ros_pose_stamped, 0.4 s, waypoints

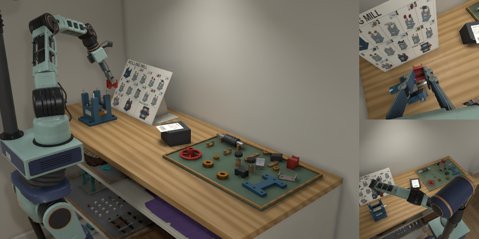R 539 431 243, 41 -8 -91, -17 -99 1, 29. Base. Camera -519 -1437 830, 59 72 -36, 77 -63 -1
pose: {position: {x: 0.5391, y: 0.4313, z: 0.2428}, orientation: {x: 0.974, y: -0.082, z: 0.211, w: 0.021}}
gripper: {position: 0.0286}
base: {forward: 0.0000, left: 0.0000, turn_left: 0.000}

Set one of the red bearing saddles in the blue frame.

pose: {position: {x: 0.5040, y: 0.5318, z: 0.2553}, orientation: {x: 0.977, y: -0.022, z: 0.213, w: 0.006}}
gripper: {position: 0.0179}
base: {forward: 0.0000, left: -0.0001, turn_left: 0.000}
